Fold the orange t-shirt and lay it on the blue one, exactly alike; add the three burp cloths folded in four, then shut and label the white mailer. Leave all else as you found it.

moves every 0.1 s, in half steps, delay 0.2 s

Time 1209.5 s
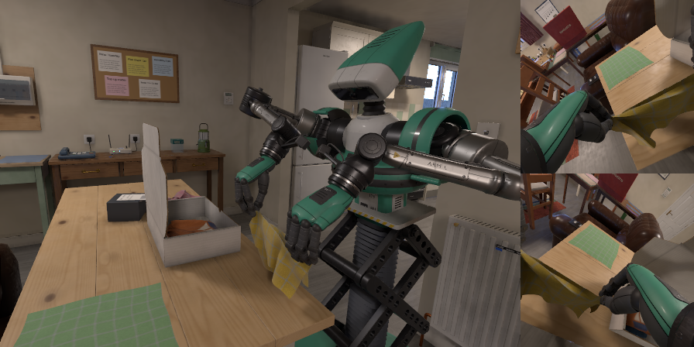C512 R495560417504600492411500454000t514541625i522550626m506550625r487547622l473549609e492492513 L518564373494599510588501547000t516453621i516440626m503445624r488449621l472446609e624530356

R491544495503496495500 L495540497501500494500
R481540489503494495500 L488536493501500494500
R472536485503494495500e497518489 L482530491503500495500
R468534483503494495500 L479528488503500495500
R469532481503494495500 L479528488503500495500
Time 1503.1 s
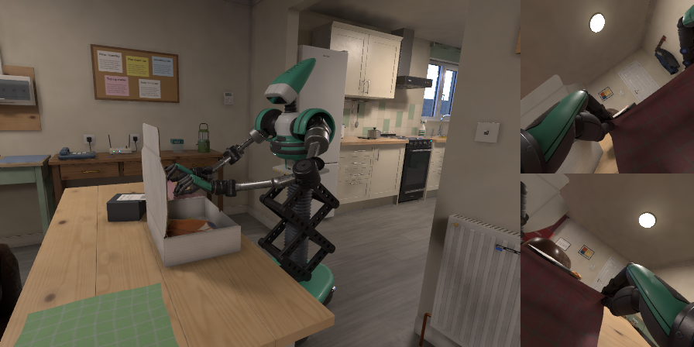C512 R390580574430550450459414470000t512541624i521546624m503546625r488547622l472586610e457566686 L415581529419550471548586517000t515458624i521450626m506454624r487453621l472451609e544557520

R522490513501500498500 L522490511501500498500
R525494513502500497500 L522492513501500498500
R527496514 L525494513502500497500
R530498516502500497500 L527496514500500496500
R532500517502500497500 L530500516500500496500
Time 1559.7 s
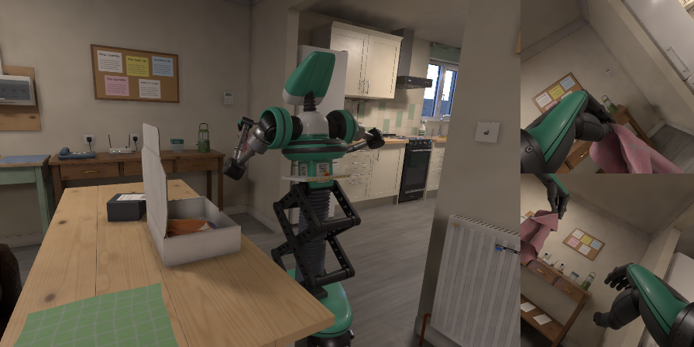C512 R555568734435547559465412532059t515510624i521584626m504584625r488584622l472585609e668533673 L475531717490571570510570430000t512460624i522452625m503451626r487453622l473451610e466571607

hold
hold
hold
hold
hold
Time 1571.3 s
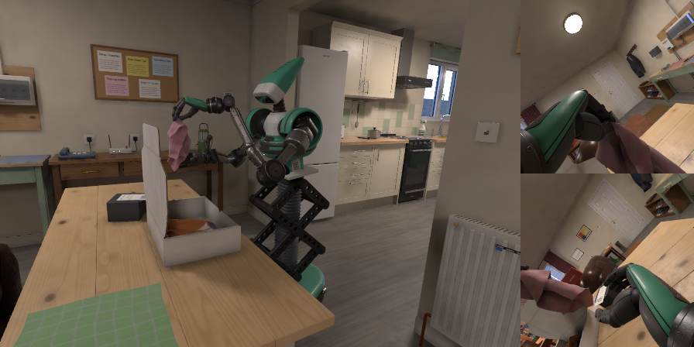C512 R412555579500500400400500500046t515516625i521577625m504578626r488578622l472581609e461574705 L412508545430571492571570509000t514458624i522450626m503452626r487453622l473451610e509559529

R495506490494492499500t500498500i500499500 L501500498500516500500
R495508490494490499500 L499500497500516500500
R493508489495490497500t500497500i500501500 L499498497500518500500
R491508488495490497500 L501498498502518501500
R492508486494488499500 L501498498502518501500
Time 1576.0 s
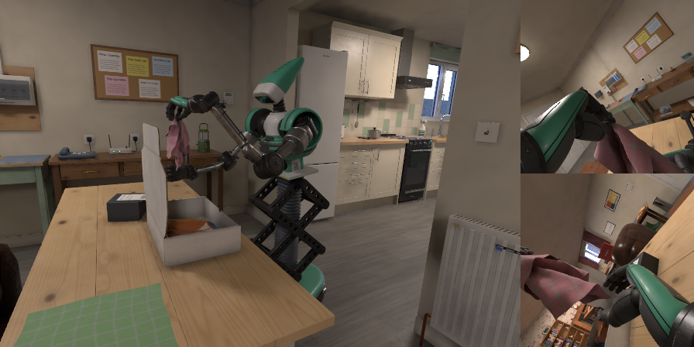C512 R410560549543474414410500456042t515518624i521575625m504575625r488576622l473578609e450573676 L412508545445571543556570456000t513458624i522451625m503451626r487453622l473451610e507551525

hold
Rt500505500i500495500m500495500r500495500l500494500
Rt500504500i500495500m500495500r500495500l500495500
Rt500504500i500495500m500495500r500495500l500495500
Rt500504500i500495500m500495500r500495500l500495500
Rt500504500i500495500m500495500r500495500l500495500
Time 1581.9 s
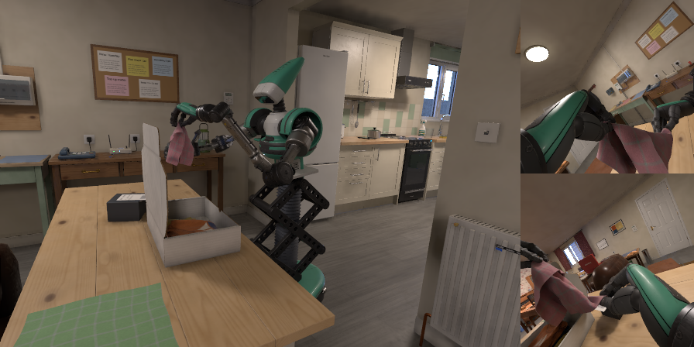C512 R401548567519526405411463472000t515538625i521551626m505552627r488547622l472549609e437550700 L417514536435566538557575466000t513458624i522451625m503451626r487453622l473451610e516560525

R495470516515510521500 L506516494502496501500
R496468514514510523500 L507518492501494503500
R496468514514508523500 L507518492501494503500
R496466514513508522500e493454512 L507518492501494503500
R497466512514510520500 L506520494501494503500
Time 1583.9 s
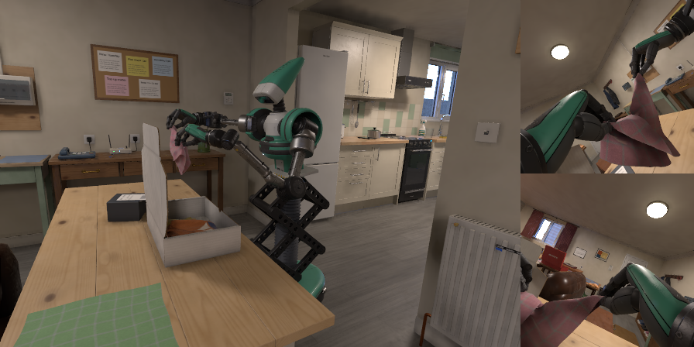C512 R399517573455560434447422466000t515539625i521551626m505551627r488547622l472549609e429515700 L420533534424559527555581480000t513458624i522451625m503452626r487453622l473451610e531576534

R506478494508506514500 L500510504501496503500
R504480493508506514500t507535480 L500512504
R505482491509506512500 L499510506500498500500
R504484493507506511500 L499508506502496501500
R505490496
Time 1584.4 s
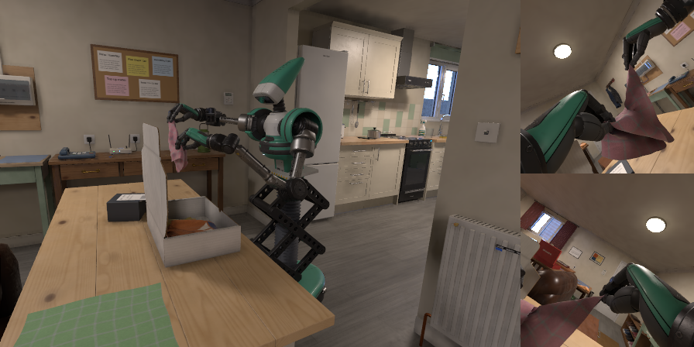C512 R400511572443558442456419462000t514546623i521551626m505548625r488547622l472549609e427511695 L420536535422558525555581482000t513458624i522451625m503452626r487453622l473451610e533578537

Re501490498 L499502502
R502498501500500500500 L500500500
hold
hold
hold
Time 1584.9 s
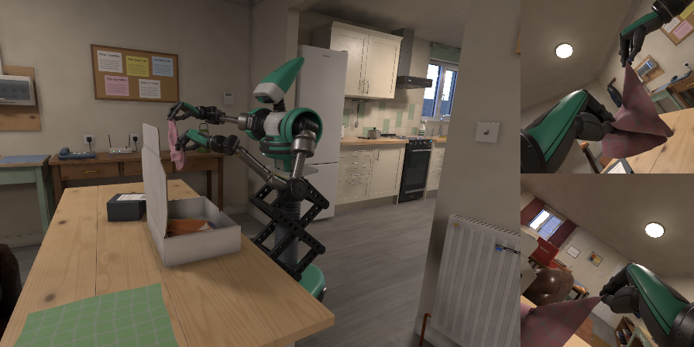C512 R401510571440557444458418461000t514546623i521551626m505548625r488547622l472549609e427508693 L419537535422557524555582484000t513458624i522451625m503452626r487453622l473451610e534579538

R500500500
hold
Lt506469484i497517492m502508495r500497501l499497500
Lt503491495i499497500m501492499r500489501l497488501
Lt502517500i500483501m500482500r499477502l498477501
Lt502525501i500476500m501480500r500479500l500478500
Lt503529501i499476498m501485499r501486499l501486499
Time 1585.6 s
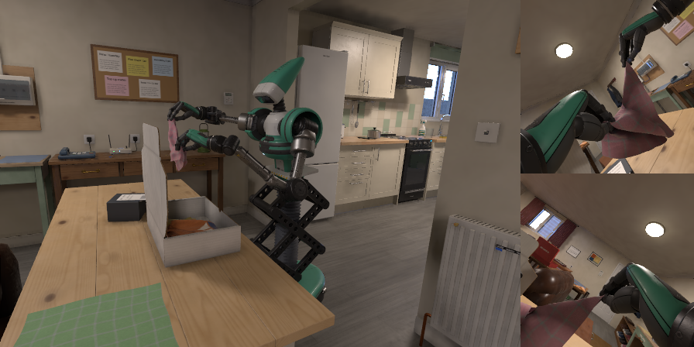C512 R401510571440557444458418461000t514546623i521551626m505548625r488547622l472549609e427508693 L419537535422557524555582484000t513458624i522450626m503449626r487450622l472448610e534579538

Lt500514500i499487499m501488499r501492498l501492499
Lt500503500r500494499l501495499
hold
Li500501500
hold
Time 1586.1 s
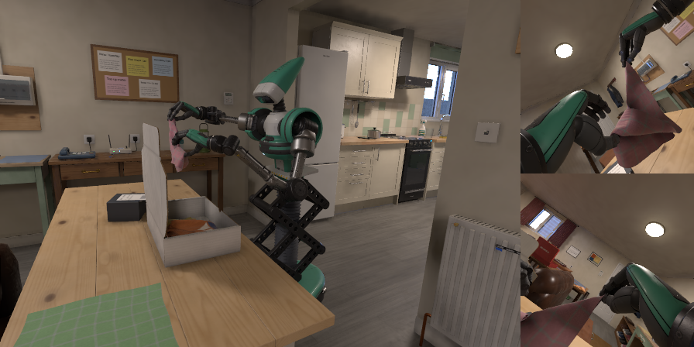C512 R401510571440557444458418461000t514546623i521551626m505548625r488547622l472549609e427508693 L419537535422557524555582484043t515483624i521424625m504427625r488428622l471425610e534579538

hold
hold
hold
hold
hold
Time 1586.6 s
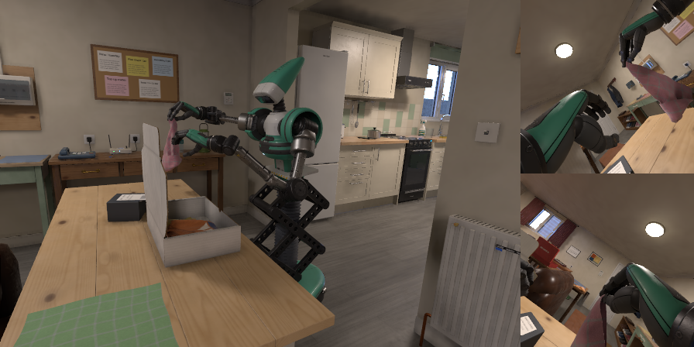C512 R401510571440557444458418461000t514546623i521551626m505548625r488547622l472549609e427508693 L419537535422557524555582484042t515482625i521425625m504425625r487424622l472423609e534579538

hold
L508498498507500500500
L521498492517498499500
L531496488525496497500
L532496489528496496500
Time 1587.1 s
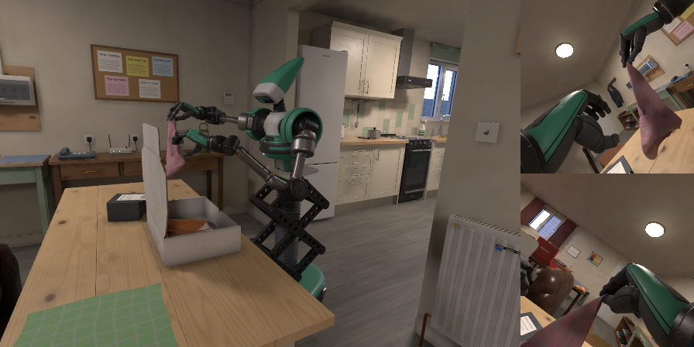C512 R401510571440557444458418461000t514546623i521551626m505548625r488547622l472549609e427508693 L420537535422557525555582485042t515482625i521425625m504425625r487424622l472423609e534579539

L532496489528496496500
L531496488527496498500
L523502493528496496500
L513510498531494495500
L505516503531494495500
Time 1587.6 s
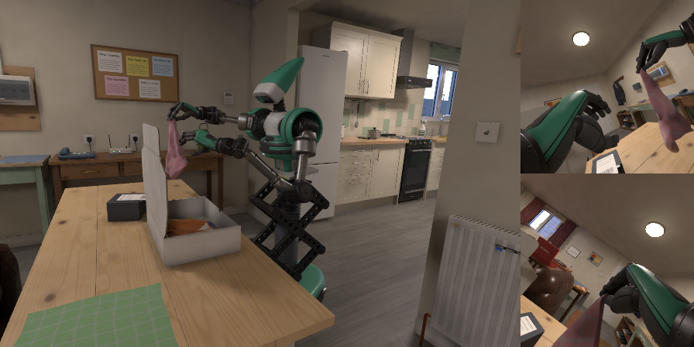C512 R401510571440557444458418461000t514546623i521551626m505548625r488547622l472549609e427508693 L429536532422552536558581508042t515482625i521425625m504425625r487424622l472423609e540582542

L503516507533496496500
L503518507533496496500e502516536
L504516505533494496500
L502518504531494495500
L502516504533496496500e511508525
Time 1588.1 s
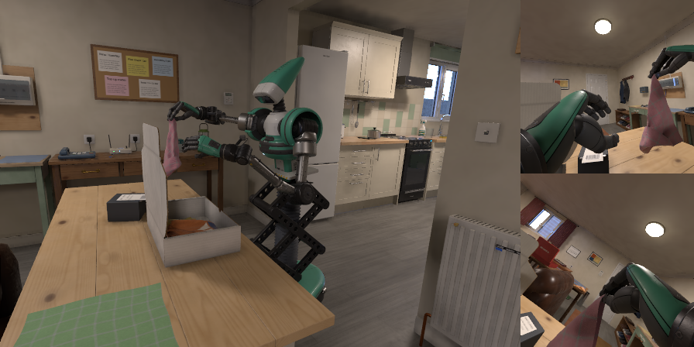C512 R401510571440557444458418461000t514546623i521551626m505548625r488547622l472549609e427509693 L431540533423542547560572534042t515482625i521425625m504425625r487424622l472423609e543586550

L504516505533496496500e522504513
L505518508533494496500e522504513
L503518507531494495500e519506519
L503518507532496494500e519504514
L504516505533496496500e524500507
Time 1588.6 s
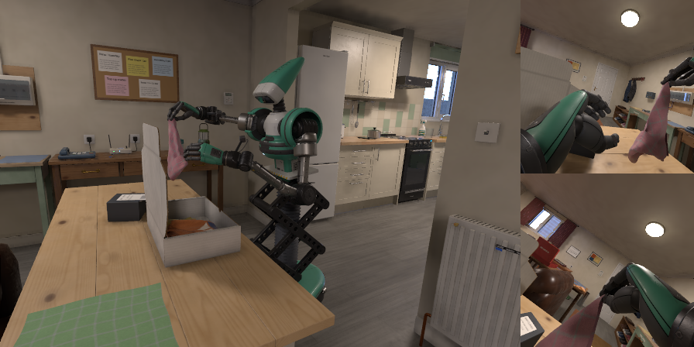C512 R401510571440557444458418461000t514546623i521551626m505548625r488547622l472549609e427509693 L432544535421530554561555558042t515482625i521425625m504425625r487424622l472423609e547588556

L504518505533494496500e525500506
L503518507533494496500e523502509
L503518507533496496500e520502510
L503518507533496496500e518500513
L505518508532494494500e517500515
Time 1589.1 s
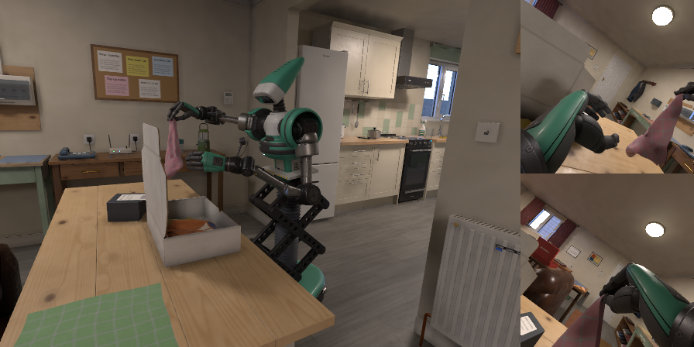C512 R401510571440557444458418461000t514546623i521551626m505548625r488547622l472549609e427509693 L432549536420516557559532574042t515482625i521425625m504425625r487424622l472423609e553589559

L505518508532494494500e514502515
L503518507533496496500e510504518
L502512504524496498500e508502514
hold
hold
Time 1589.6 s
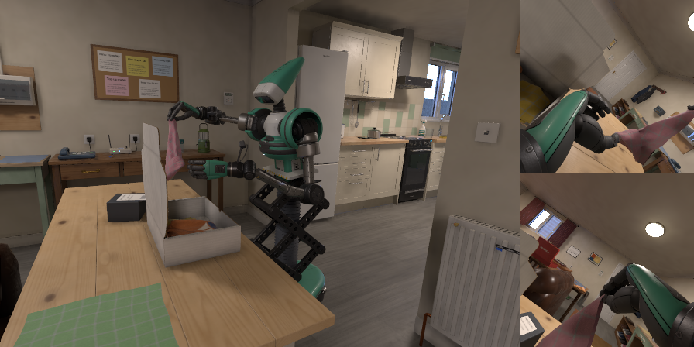C512 R401510571440557444458418461000t514546623i521551626m505548625r488547622l472549609e427509693 L433553538417502556556504582042t515482625i521425625m504425625r487424622l472423609e557589563

hold
hold
hold
hold
hold
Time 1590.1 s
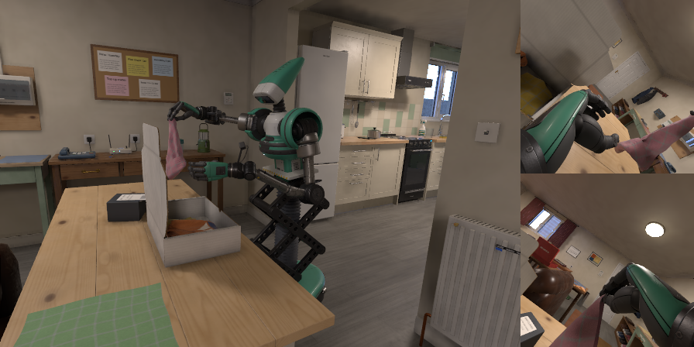C512 R401510571440557444458418461000t514546623i521551626m505548625r488547622l472549609e427509693 L433554538417500556556501583042t515482625i521425625m504425625r487424622l472423609e558589564

hold
hold
hold
hold
hold
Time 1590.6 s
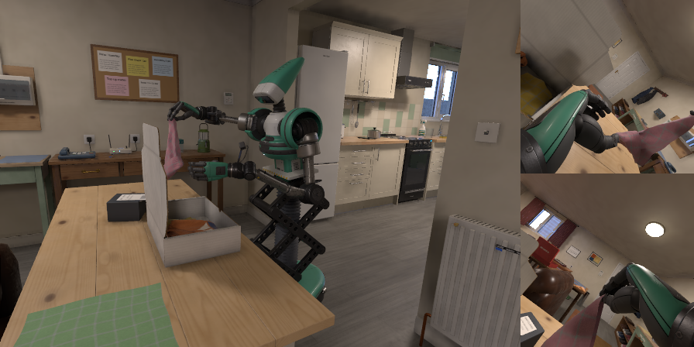C512 R401510571440557444458418461000t514546623i521551626m505548625r488547622l472549609e427509693 L433554538417500556556501583042t515482625i521425625m504425625r487424622l472423609e558589564

hold
hold
hold
hold
hold
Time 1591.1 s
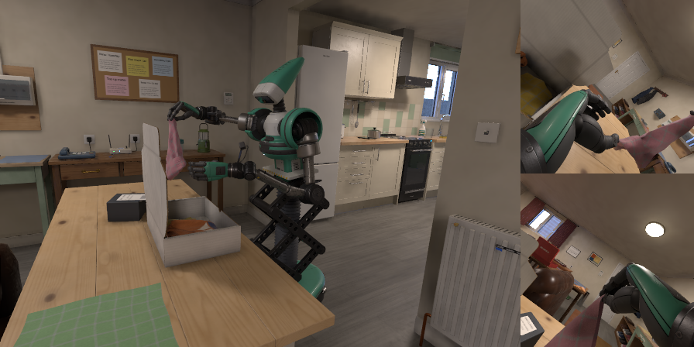C512 R401510571440557444458418461000t514546623i521551626m505548625r488547622l472549609e427509693 L433554538417500556556501583042t515482625i521425625m504425625r487424622l472423609e558589564

hold
hold
hold
hold
hold
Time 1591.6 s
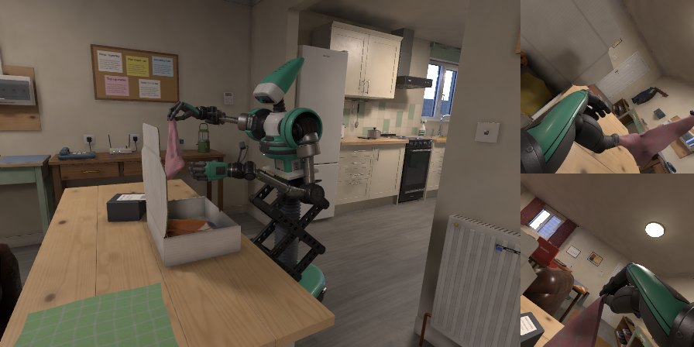C512 R401510571440557444458418461000t514546623i521551626m505548625r488547622l472549609e427509693 L433554538417500556556501583042t515482625i521425625m504425625r487424622l472423609e558589564

hold
hold
hold
hold
hold
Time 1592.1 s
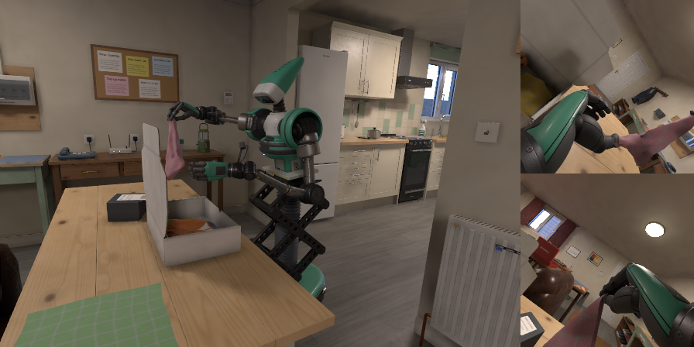C512 R401510571440557444458418461000t514546623i521551626m505548625r488547622l472549609e427509693 L433554538417500556556501583042t515482625i521425625m504425625r487424622l472423609e558589564

hold
hold
hold
hold
hold
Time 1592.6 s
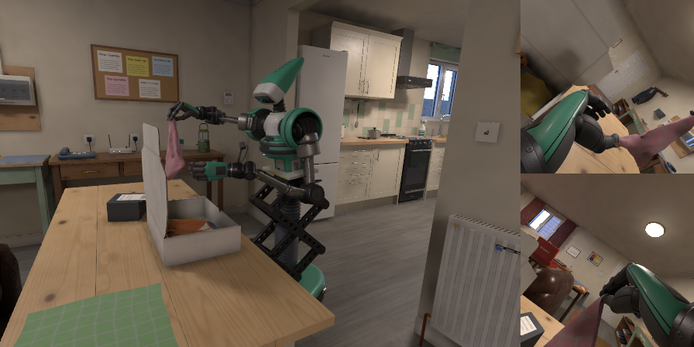C512 R401510571440557444458418461000t514546623i521551626m505548625r488547622l472549609e427509693 L433554538417500556556501583042t515482625i521425625m504425625r487424622l472423609e558589564

hold
hold
hold
hold
hold
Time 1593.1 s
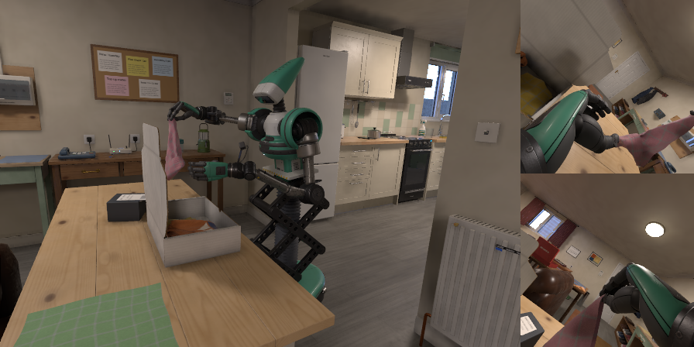C512 R401510571440557444458418461000t514546623i521551626m505548625r488547622l472549609e427509693 L433554538417500556556501583042t515482625i521425625m504425625r487424622l472423609e558589564

Le507496488
Le523488458
Le533478434
Le534472429
L500500500e528468435
Le524468442
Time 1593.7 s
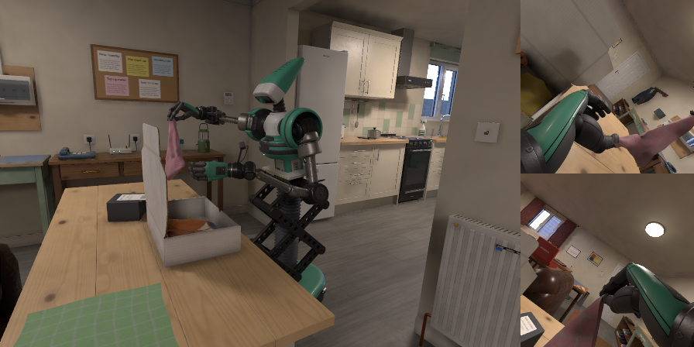C512 R401510571440557444458418461000t514546623i521551626m505548625r488547622l472549609e427509693 L433554538417500556556501583042t515482625i521425625m504425625r487424622l472423609e562587556

L502500501e519470449
L502500501501500498500e516472454
L500500500e512472458
Le509472461
Le509474466
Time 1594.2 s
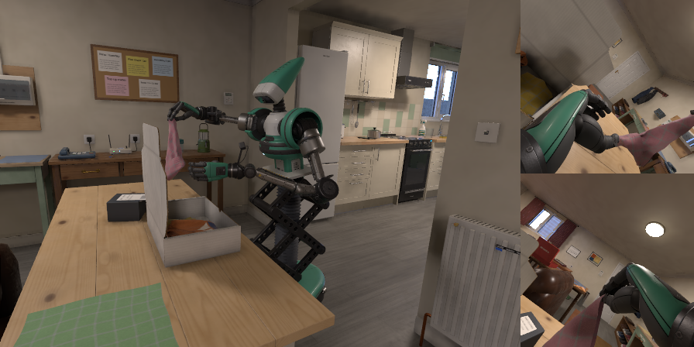C512 R401510571440557444458418461000t514546623i521551626m505548625r488547622l472549609e427509693 L433554538417500556556501583042t515482625i521425625m504425625r487424622l472423609e568579541

Le507476469
Le506476471
Le505476473
L501500498e504476474
Le503476476
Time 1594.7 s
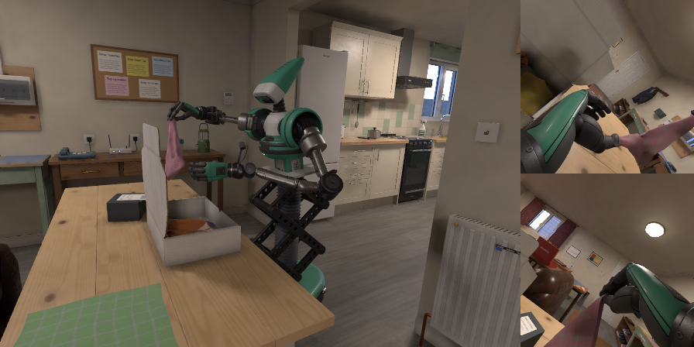C512 R401510571440557444458418461000t514546623i521551626m505548625r488547622l472549609e427509693 L433554538417500556556500583042t515482625i521425625m504425625r487424622l472423609e569572531

Le503476476
Le501474475
L502500501e501474475
R500498500501504498500 L502500504e502484485
R500498500501510494500 L504500505e504496498
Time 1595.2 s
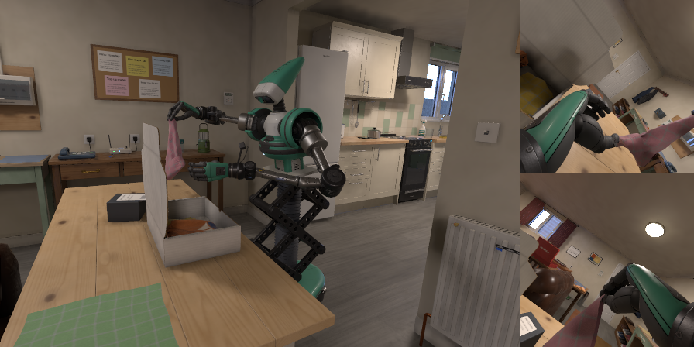C512 R401510571440557444458418461000t514546623i521551626m505548625r488547622l472549609e427509693 L433554538417500556556501583042t515482625i521425625m504425625r487424622l472423609e570565525

R500498500502512492500 L505500508500498500500e504502505
R500498500503514490500 L506500509
R501498503502516489500 L507500511500498500500
R501500503502518489500 L507502511500496500500
R500500500503518490500 L507502511
